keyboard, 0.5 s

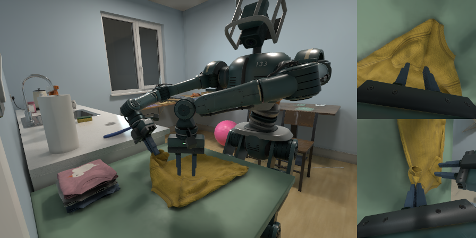R -101 268 609, 49 76 -42, 59 -64 -49, 3. L 11 294 511, -3 100 1, -99 -3 12, 35. Base. Camera 1182, -1 23 97, 100 5 0

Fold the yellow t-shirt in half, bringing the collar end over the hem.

R> z2 L> a4 f5 w1
